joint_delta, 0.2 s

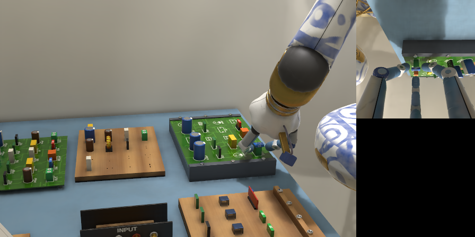R joints -60 30 -31 133 -30 43 83, 348 15 59, 4 -64 -77, 89 -33 32, 30, tips 0 -23 147, 20 12 146, -20 12 147. Torso joints 479. Base. Camera 604 848 455, -11 -92 -38, -99 11 1

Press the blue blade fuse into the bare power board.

R500500500500500499500501t500500500i500500500m499500500 B500500500
